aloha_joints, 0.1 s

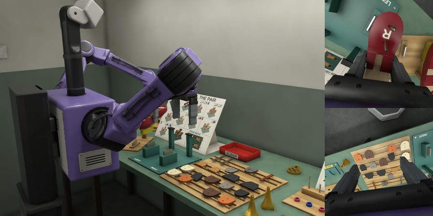R joints 152 46 55 118 -16 -105 90, 389 -168 304, 0 0 -100, 0 100 0, 94. L joints 150 35 18 103 -26 -73 76, 501 296 175, 0 1 -100, -50 87 1, 53. Torso joints 664. Base. Camera -272 -1126 621, 50 84 -23, 86 -52 -3
[2.616, 0.610, 0.312, 1.800, -0.451, -1.266, 1.322, 0.56, 2.646, 0.805, 0.966, 2.054, -0.280, -1.826, 1.573, 1.00, 0.664, 0.000, 0.000, 0.000]

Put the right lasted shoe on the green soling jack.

[2.550, 0.479, 0.439, 1.785, -0.399, -1.247, 1.326, 0.46, 2.647, 0.808, 0.965, 2.057, -0.281, -1.825, 1.573, 1.00, 0.664, 0.000, 0.000, 0.000]
